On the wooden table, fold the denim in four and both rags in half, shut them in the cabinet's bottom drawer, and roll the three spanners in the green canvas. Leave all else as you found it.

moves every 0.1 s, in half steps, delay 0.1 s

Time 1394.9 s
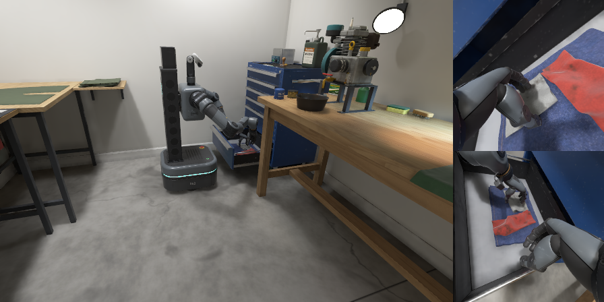C524 R551683713477596485542524587019t517529624i525565625m506565624r486566621e509620622 L545719786501600501408502461065t517494624i527413625m506412625r484411621e467607809

L490500501t500499500i500499500m500500499r501507500
L489498503t500491499i500504499m500502499r501506500
L491498504t500501500i500503500m500503500r500502500
L492498505t500497500m500505500r500503500
L492498502t500498500i500501500m500501500
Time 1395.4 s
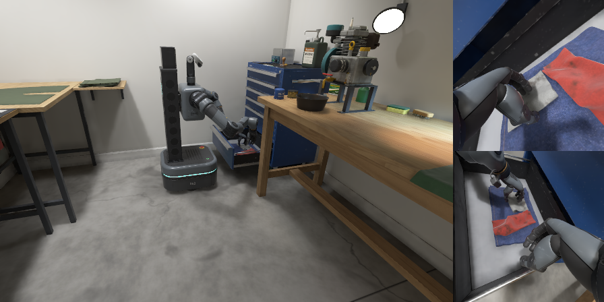C524 R551683713477596485542524587019t517529624i525565625m506565624r486566621e509620622 L542718787501600501408502461049t517487624i526422625m506421625r485421621e466606811

L492498502t501483498i499508499m500503499e500492504
L492498502t500499500i500501500m500501500
L491496504t500495499i500504500m500503500
L491498504t499506501i500497501m500500501
L495502501i500498500
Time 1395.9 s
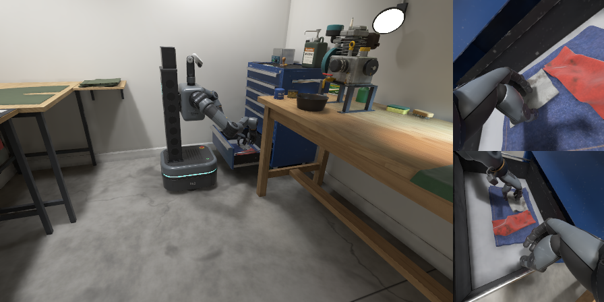C524 R551683713477596485542524587019t517529624i525565625m506565624r486566621e509620622 L540718787501600501408502461039t517480623i526426625m506424624r485423621e465605812

L498504499
L500504500t500502500
L500504500
L500508500
L500514500
